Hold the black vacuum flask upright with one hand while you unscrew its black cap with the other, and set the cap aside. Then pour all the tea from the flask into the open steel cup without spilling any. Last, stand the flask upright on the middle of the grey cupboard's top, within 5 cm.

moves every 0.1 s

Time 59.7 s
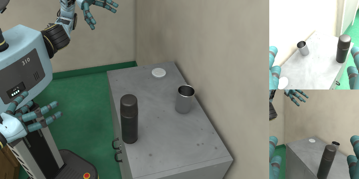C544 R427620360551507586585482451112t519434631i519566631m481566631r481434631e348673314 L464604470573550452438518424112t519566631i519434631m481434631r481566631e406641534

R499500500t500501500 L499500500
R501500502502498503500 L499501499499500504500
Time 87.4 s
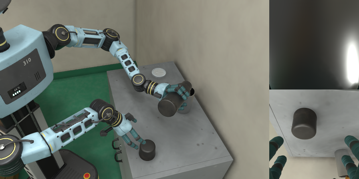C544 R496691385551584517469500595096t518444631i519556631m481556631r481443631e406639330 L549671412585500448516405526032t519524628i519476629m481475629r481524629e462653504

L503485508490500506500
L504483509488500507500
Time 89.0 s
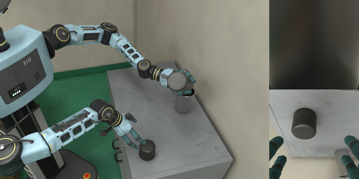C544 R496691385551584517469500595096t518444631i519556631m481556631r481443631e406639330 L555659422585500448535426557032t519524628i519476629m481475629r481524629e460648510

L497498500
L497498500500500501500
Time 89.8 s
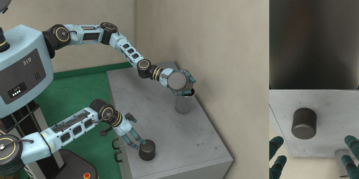C544 R496691385551584517469500595096t518444631i519556631m481556631r481443631e406639330 L554659422585500448535426557032t519524628i519476629m481475629r481524629e460648510

hold
hold
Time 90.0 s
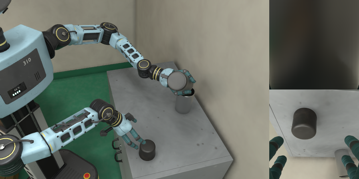C544 R496691385551584517469500595096t518444631i519556631m481556631r481443631e406639330 L554659422585500448535426557032t519524628i519476629m481475629r481524629e460648510

hold
hold
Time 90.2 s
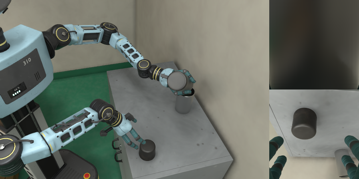C544 R496691385551584517469500595096t518444631i519556631m481556631r481443631e406639330 L554659422585500448535426557032t519524628i519476629m481475629r481524629e460648510

hold
hold
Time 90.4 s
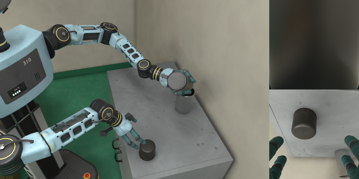C544 R496691385551584517469500595096t518444631i519556631m481556631r481443631e406639330 L554659422585500448535426557032t519524628i519476629m481475629r481524629e460648510

hold
hold
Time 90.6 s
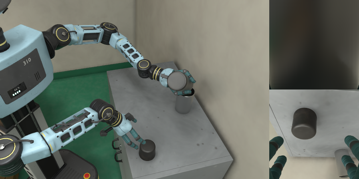C544 R496691385551584517469500595096t518444631i519556631m481556631r481443631e406639330 L554659422585500448535426557032t519524628i519476629m481475629r481524629e460648510

hold
hold
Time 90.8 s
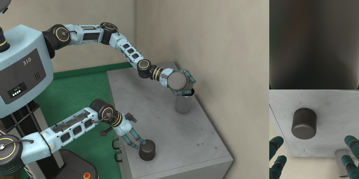C544 R496691385551584517469500595096t518444631i519556631m481556631r481443631e406639330 L554659422585500448535426557032t519524628i519476629m481475629r481524629e460648510

hold
hold
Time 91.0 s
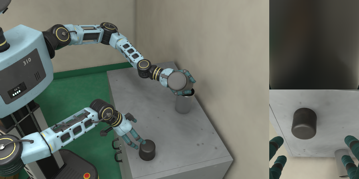C544 R496691385551584517469500595096t518444631i519556631m481556631r481443631e406639330 L554659422585500448535426557032t519524628i519476629m481475629r481524629e460648510

hold
hold
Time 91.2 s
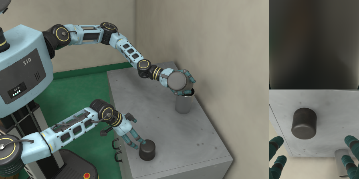C544 R496691385551584517469500595096t518444631i519556631m481556631r481443631e406639330 L554659422585500448535426557032t519524628i519476629m481475629r481524629e460648510

hold
hold
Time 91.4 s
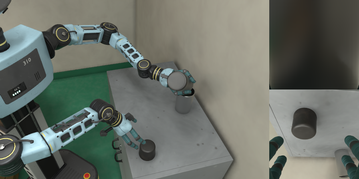C544 R496691385551584517469500595096t518444631i519556631m481556631r481443631e406639330 L554659422585500448535426557032t519524628i519476629m481475629r481524629e460648510

hold
L496501497503500498500
